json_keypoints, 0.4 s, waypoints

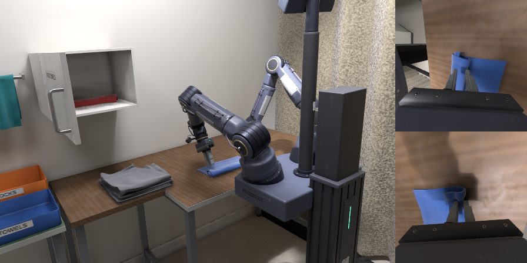R 429 -120 22, 17 0 -98, -98 -2 -17, 13. L 472 102 60, -49 -1 -87, 87 2 -49, 19. Base. Camera -726 942 665, 81 -52 -28, -55 -83 -6
{"right": {"points": [408.2, -120.2, 139.9, 445.1, -119.4, 24.6, 412.8, -120.1, 18.9]}, "left": {"points": [530.6, 103.3, 165.0, 489.2, 102.1, 50.7, 454.9, 101.5, 69.8]}, "base": [0.0, 0.0, 0.000]}

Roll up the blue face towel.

{"right": {"points": [407.8, -120.5, 137.4, 443.6, -120.2, 21.9, 413.5, -120.8, 16.6]}, "left": {"points": [486.3, 102.5, 180.8, 485.6, 102.5, 57.7, 431.8, 101.4, 70.4]}, "base": [-0.1, 0.2, 0.001]}
